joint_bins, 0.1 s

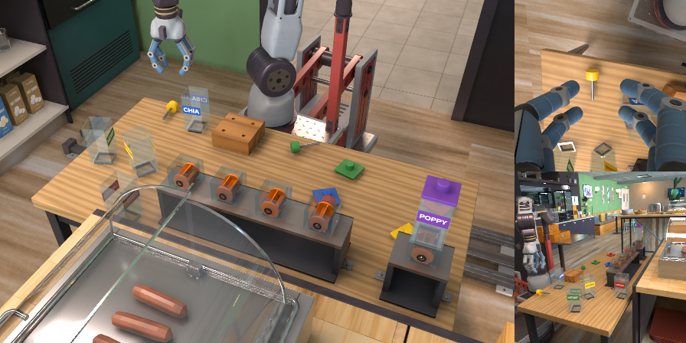R joints 37 -15 124 1 71 -146, 558 -178 149, 2 1 -100, -32 95 1, 46, tips 18 -31 146, 18 31 146, -18 31 147, -18 -31 147. Torso joints 165. Base. Camera 1538 699 865, -65 -40 -65, -52 86 -1

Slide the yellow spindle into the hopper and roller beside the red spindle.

130 132 137 128 115 125 93 128 128 128 128 128 128 128 128 128 128 128 128 128 128 128 128
